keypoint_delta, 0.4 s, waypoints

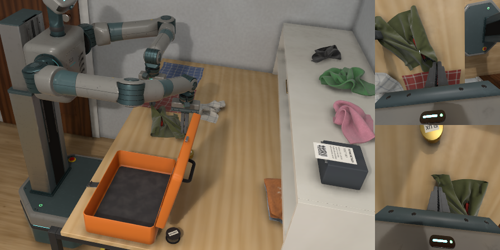R 49 1044 1453, 0 100 0, -99 0 11, 2. L -116 996 1610, 1 100 0, -98 1 19, 4. Base. Camera 1068, 4 57 82, 100 -6 0

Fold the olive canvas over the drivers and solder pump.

R503500490496499499505499498 L493508503494500500503501498 B500501500
